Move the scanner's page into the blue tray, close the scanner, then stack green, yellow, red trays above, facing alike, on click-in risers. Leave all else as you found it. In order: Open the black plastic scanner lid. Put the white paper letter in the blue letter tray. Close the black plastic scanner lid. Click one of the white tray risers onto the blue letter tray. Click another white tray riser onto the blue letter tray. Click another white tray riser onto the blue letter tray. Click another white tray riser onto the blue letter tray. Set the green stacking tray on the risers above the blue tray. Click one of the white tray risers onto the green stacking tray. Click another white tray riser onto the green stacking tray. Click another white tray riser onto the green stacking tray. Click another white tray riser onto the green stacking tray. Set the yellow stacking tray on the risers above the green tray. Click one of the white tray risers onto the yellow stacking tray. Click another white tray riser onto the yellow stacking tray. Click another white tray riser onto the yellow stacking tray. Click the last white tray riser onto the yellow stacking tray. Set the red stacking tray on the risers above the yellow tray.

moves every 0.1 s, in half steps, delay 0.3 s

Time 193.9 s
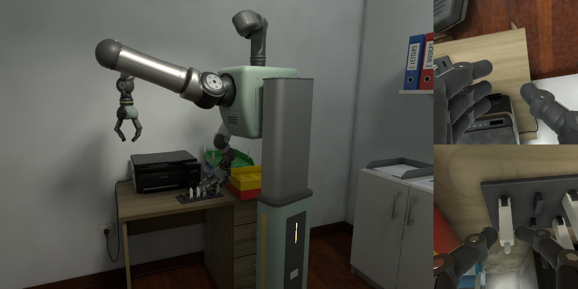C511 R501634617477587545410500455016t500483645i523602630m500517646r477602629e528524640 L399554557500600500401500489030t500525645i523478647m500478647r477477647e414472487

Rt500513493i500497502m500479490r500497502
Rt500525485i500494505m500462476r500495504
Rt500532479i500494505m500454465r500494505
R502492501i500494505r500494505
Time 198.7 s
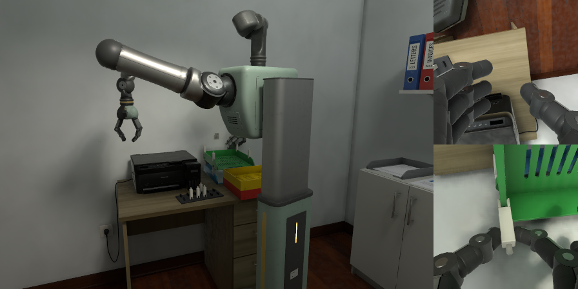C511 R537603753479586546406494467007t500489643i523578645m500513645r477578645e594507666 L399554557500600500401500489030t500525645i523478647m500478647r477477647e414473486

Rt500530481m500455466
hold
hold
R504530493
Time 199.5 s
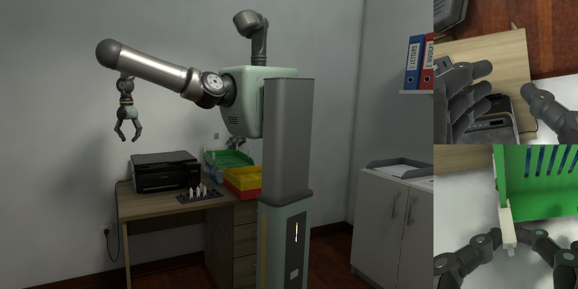C511 R537603753478585547406494467006t500490642i523578645m500514645r477578645e594508666 L399554557500600500401500489030t500525645i523478647m500478647r477477647e414472487

R503524495t500516492m500473487 L523520516497508505500
R503514495t500501500m500499500 L547544530491514511500
R503508499t500499500m500500501 L563558539488520516500
R502500501 L573566542487524518500
Rt500499500m500499500 L576570540489524519500e500480616
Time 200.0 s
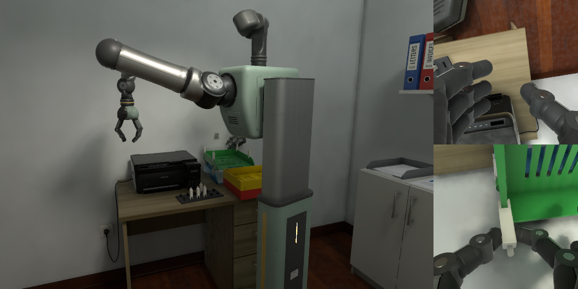C511 R537603753478585547406493467007t500490643i523578645m500514645r477578645e594508666 L401556558499600499400499491030t500525645i523478647m500478647r477477647e414472488

R502490497m500499499e492490502 L576570537490524517500e507486631
R502468497t500495500i500502499m500503499r500502499 L577572535490524517500
R503442495500498500500t500490501i500513493m500506499r500512494 L576574537490524517500
R509424484498494496500t500488501i500517490m500506500r500517491 L575574539487524518500
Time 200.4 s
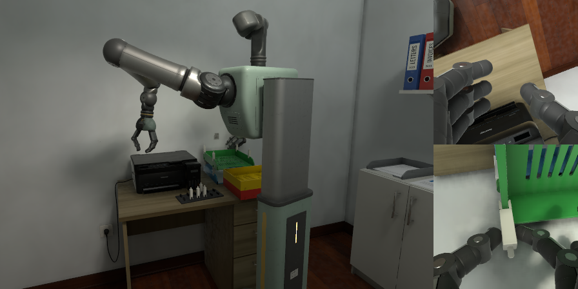C511 R537604754478586546406494467011t500488643i523578645m500516647r477578645e594508666 L415570567485598491401486508030t500525645i523478647m500478647r477477647e412468508

R516418468497486494500t500492502i500517489m500503501r500514492 L572572539488524516500
R527428442493474489500t500497501i500511492m500501501r500513491 L564562533491522516500e559542634
R538442418488466484500t500499501i500508493r500509492 L551548523493518512500e556538602
R542450408489462482500i500505495r500507494 L528524512
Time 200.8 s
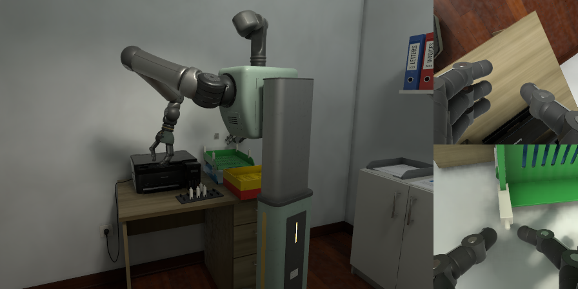C511 R538596753478587545406494466020t500482644i523585642m500520646r477584642e598501666 L428584574472595486406476524030t500525645i523478647m500478647r477477647e418471542

R541450406489458480500i500504497r500503497e549460480
R538452406488458481500r500504496e539462481
R538452406488460481500r500504496e539474481
R540454407486460480500e536482482 L499500497
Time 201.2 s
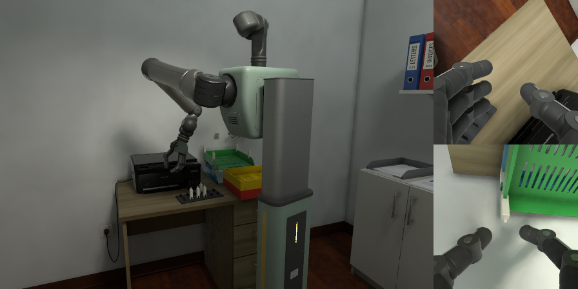C511 R545581737478591534417500445028t500476645i523600631m500522647r477599632e612491662 L441597581460590484414469540030t500525645i523478647m500478647r477477647e429479564

R542454408486458480500
R543454407486458480500
R540454407488460481500
R538452406489460480500r500504496
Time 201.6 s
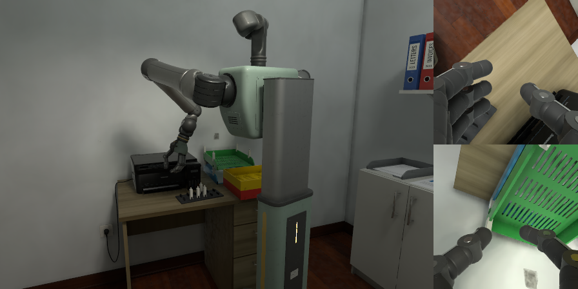C511 R552572720481596522435505424028t500476645i523603629m500522647r477599633e622485657 L441597581460591485413469539030t500525645i523478647m500478647r477477647e428479564

R536454410489462480500e507460483
R532460421488466484500e503442479
R528466435489472487500e499440478
R519480460493484492500r500504496e493462489
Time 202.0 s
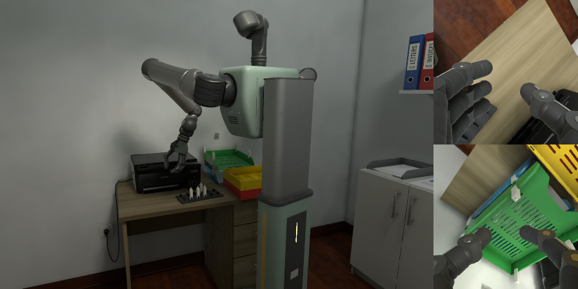C511 R562561698491599508465504406028t500476645i523602629m500522647r477598633e629482653 L441597581460591485414469539030t500525645i523478647m500478647r477477647e428479564

Re492484498
R502498497499500497500
hold
Rr500504496
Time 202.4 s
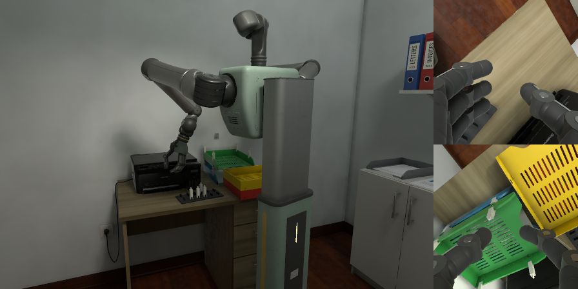C511 R568554685499600501485501401028t500476645i523602629m500522647r477598633e631472649 L441597581460591485413469539030t500525645i523478647m500478647r477477647e428479564

Rr500506494
R499496495 L498498496
R497496494 L496500495
Rr500504496 L496500495
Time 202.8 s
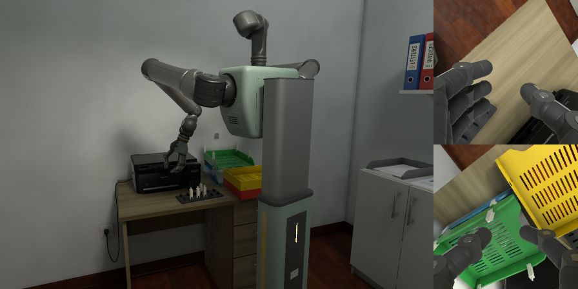C511 R568554685500600500485500401028t500476645i523602629m500522647r477598633e631472649 L441597581460591485414469539030t500525645i523478647m500478647r477477647e428479564

hold
hold
hold
B499499498
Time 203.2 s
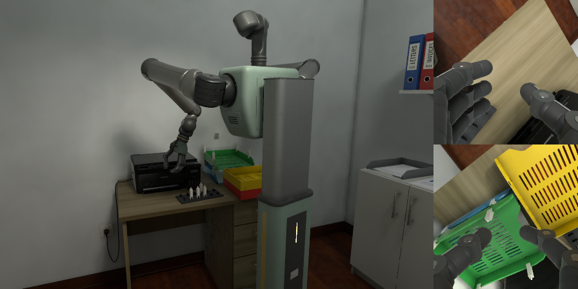C511 R568554684500600500485500401028t500476645i523602629m500522647r477599632e630471649 L440597581460591485414469539030t500525645i523478647m500478647r477477647e428479563

Rr500504496 B493492488
R500498496 B483480473
B472469457
B465462447
Rr500504496 B462459442
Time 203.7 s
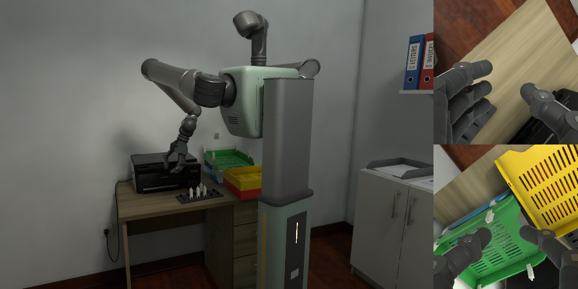C511 R570554684501600500484500401028t500476645i523602629m500522647r477598633e633472647 L442597582461591485414469541030t500525645i523478647m500478647r477477647e430479565

B464460445
L492502498500500500500 B469467453
B478476465
Rr500504496 B490490483
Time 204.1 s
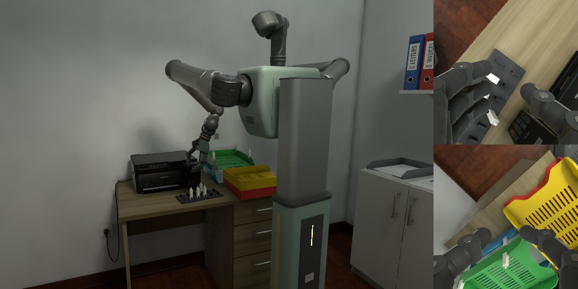C511 R615554676500600500469500405028t500476645i523602629m500522647r477598633e671472631 L473597595458590491421469553030t500525645i523478647m500478647r477477647e457479580

B496493490
B493485482
B486471467
Rr500504496 B478459453
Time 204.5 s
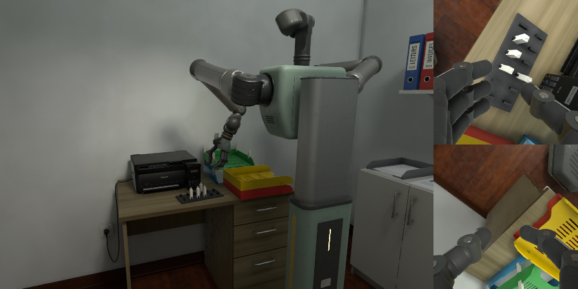C511 R645554666499600501459500409028t500476645i523602629m500522647r477598633e694471617 L495596601457590496427468561030t500525645i523478647m500478647r477477647e477479587

B474452445
B473450443
B476454449
Rr500504496 B481465460
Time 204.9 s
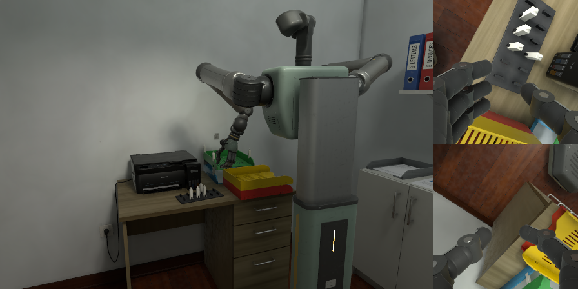C511 R665554661501600500451501413028t500476645i523602629m500522647r477598633e715472604 L510598608458591499432470567030t500525645i523478647m500478647r477477647e495479596

B488479474
hold
hold
Rr500504497
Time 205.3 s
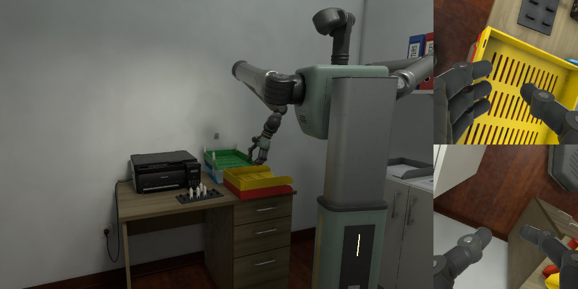C511 R709555643499600500439500420028t500476645i523602629m500522647r477597634e747471581 L548596614457590506443468576030t500525645i523478647m500478647r477477647e529479605

hold
hold
Rr500504496
hold
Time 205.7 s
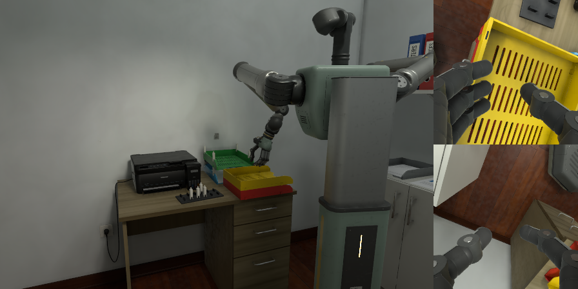C511 R712554640501600500437501422028t500476645i523602629m500522647r477597634e750471578 L550598615458591506445469578030t500525645i523478647m500478647r477477647e532479606

Rr500504497
Rr500503498
Rr500504497
Rr500501499 L504502498500502500500
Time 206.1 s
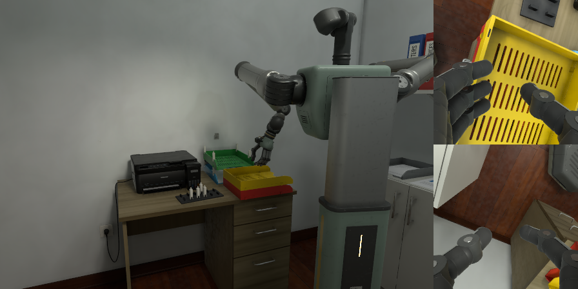C511 R715554639500600500437500422028t500476645i523602629m500522647r477599632e750472577 L553597615458590507446469578030t500525645i523478647m500478647r477477647e533479606

L523516497500506504500
L543532497500512512500
L560546500501516514500
L566552499500518516500e620558528
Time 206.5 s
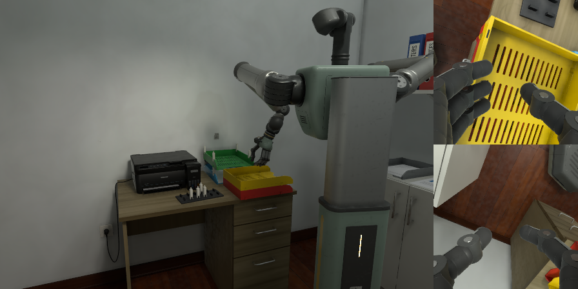C511 R714554640500600500437500422028t500476645i523602629m500522647r477602630e750471578 L552597615458590507446469578030t500525645i523478647m500478647r477477647e533479606

L559548497499518513500e615544516
L540534498501514510500e595524504
L518518497e551510500
hold
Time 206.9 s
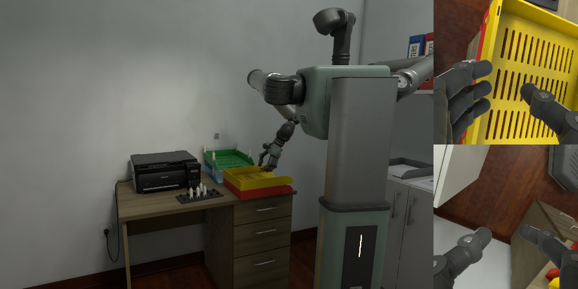C511 R714554640500600500437500422028t500476645i523602629m500522647r477602629e750471578 L564607615450586511458464583030t500525645i523478647m500478647r477477647e554490613

hold
L498498499
hold
hold
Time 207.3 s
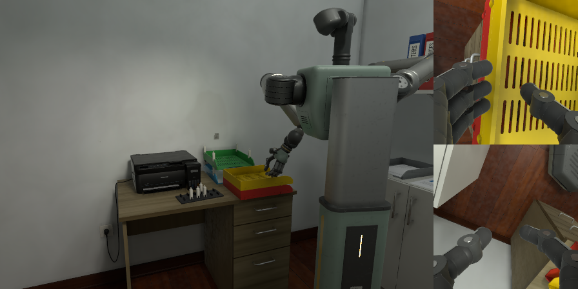C511 R714554640500600500437500422028t500476645i523602629m500522647r477602629e750472578 L570611615447583515465462586030t500525645i523478647m500478647r477477647e566493613

L501498498
L501498498
L501498498
hold
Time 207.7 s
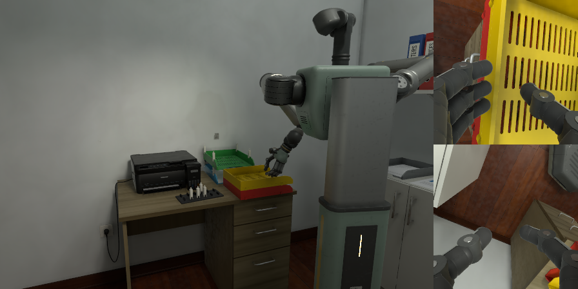C511 R714554640500600500437500422028t500476645i523602629m500522647r477602629e750472578 L570611615447583515465462586030t500525645i523478647m500478647r477477647e566493613

hold
L492522498500498500500
L488544497
L489552498500498500500
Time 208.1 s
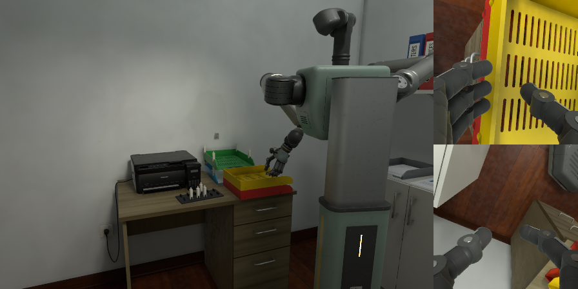C511 R714554640500600500437500422028t500476645i523602629m500522647r477602629e750472578 L570611615447583515465462586030t500525645i523478647m500478647r477477647e567493613

L494550499
L497548498
L499540497
L500524496
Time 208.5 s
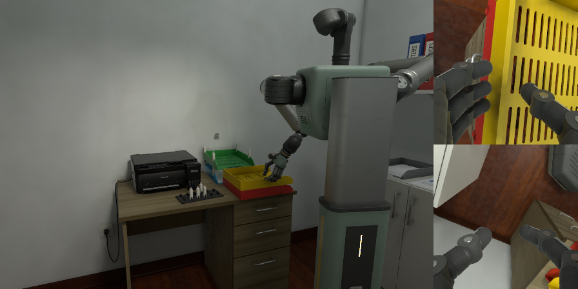C511 R714554640500600500437500422028t500476645i523602629m500522647r477602629e750472578 L568620615447583514463463585030t500525645i523478647m500478647r477477647e567499614

hold
hold
hold
hold
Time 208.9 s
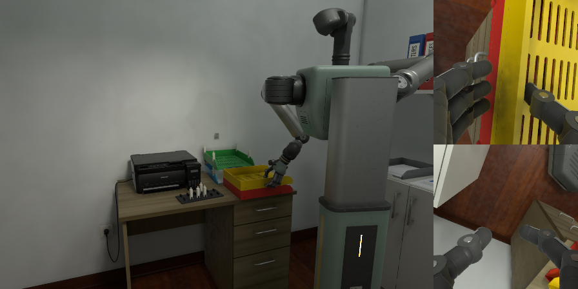C511 R714554640500600500437500422028t500476645i523602629m500522647r477602629e750472578 L568627615446583514463463585030t500525645i523478647m500478647r477477647e568507614

hold
L496498500
hold
L497500498
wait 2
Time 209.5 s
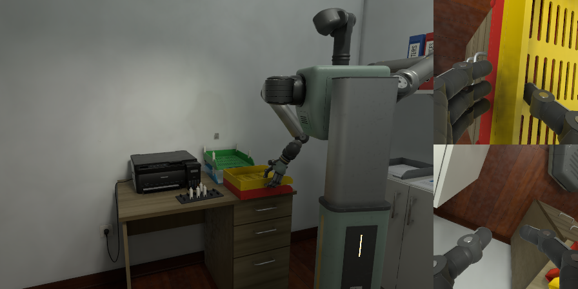C511 R714554640500600500437500422028t500476645i523602629m500522647r477602629e750472578 L568627615447583514463462585030t500525645i523478647m500478647r477477647e568506614

Lt500498500i500502500m500502500r500502500
Lt500494500i500505500m500505500r500505500
Li500505500m500505500r500505500
Lt500494500i500505500m500505500r500505500
Lt500494500i500505500m500505500r500505500
Lt500494500i500505500m500505500r500505500
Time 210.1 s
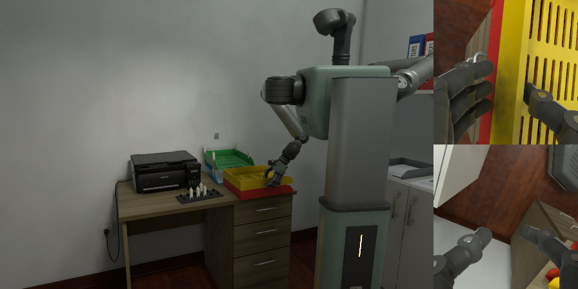C511 R714554640500600500437500422028t500476645i523602629m500522647r477602629e750472578 L568627615447583514463462585024t500522645i523480647m500480647r477480647e568506614

Lt500494500i500505500m500505500r500506500
Lt500494500i500506500m500505500r500500499
Lt500499500i500506500m500505500
Li500506500m500506500
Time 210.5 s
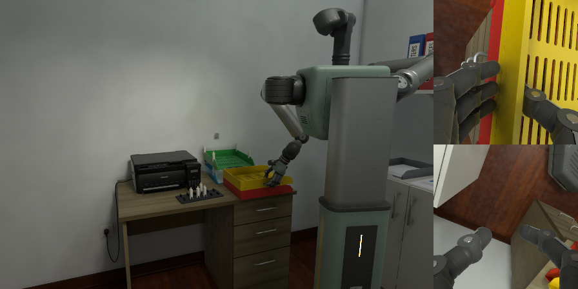C511 R714554640500600500437500422028t500476645i523602629m500522647r477602629e750472578 L568627615447583514463463585014t500516645i523485647m500485647r477484647e568506614

Li500506500m500501500
Lt500485494i500506497m500507497r500507498
Lt500472485i500511493m500513493r500514495
Lt500464477i500515491m500519491r500518493
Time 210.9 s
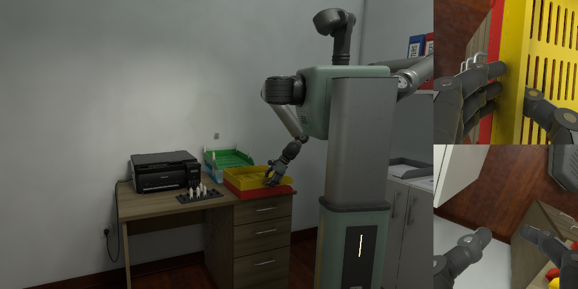C511 R714554640500600500437500422028t500476645i523602629m500522647r477602629e750472578 L568627615447583514463463585007t500514646i523492647m500490648r477484646e568506614

Lt500467478m500519491
Li500515492m500520490r500518492
L499494497
L500478496
Re498496503 L502458489e504466500
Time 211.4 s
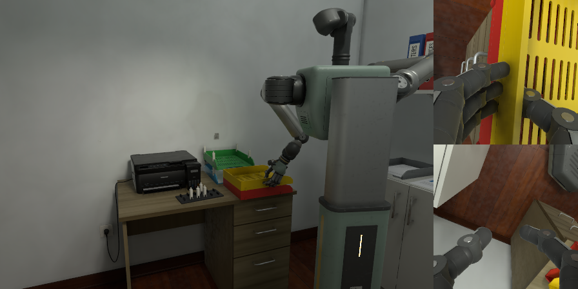C511 R714554640500600500437500422028t500476645i523602629m500522647r477602629e750472578 L568628615447584513463463585003t500511645i523495645m500490647r477486646e568506614

L507446467
L515438451502502501500
L498424471502510501500
L476410502502516501500
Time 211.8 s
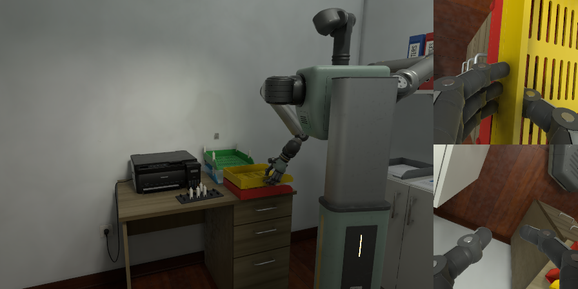C511 R714554640500600500437500422028t500476645i523602629m500522647r477602629e750471578 L568623615447584513463463585003t500511645i523495645m500490647r477486645e567503614

L454412527502522501500
L441424538501528503500
L434444542501532503500e435434481
L432464546502534501500e430450478
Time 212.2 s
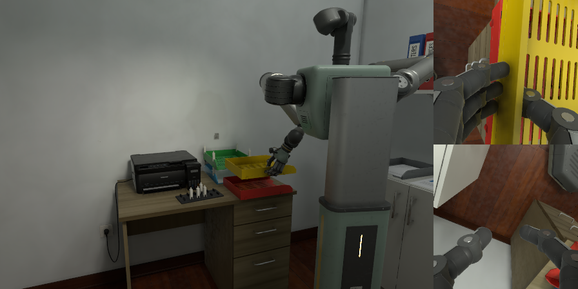C511 R714554640500600500437500422028t500476645i523602629m500522647r477602629e750471578 L568607609448584517469463588003t500511645i523495645m500490646r477486645e564490613

L428472548502536501500e409462473
L428476548502538501500e375488464
L428476548503538499500e340514449
L428476548503536499500e329530428
